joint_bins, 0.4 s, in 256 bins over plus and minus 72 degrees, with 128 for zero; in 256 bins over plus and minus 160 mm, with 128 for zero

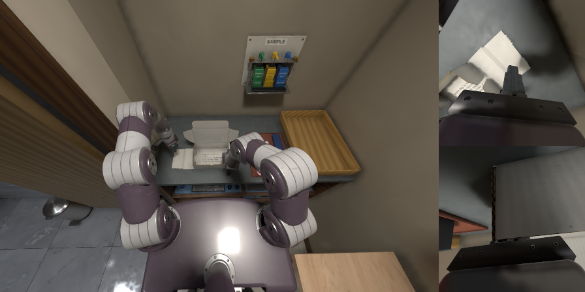R joints -22 33 79 57 31 -33 -11, 495 -78 883, 68 -2 -74, 0 100 -3, 14. L joints 10 44 30 76 -1 30 -60, 490 265 948, -1 0 -100, 78 63 -1, 0. Torso joints 844. Base. Camera 13 0 1707, 55 -1 -83, -2 -100 0

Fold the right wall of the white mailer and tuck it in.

134 124 133 130 119 126 133 25 132 136 129 123 128 123 181 0 128 128 128 128
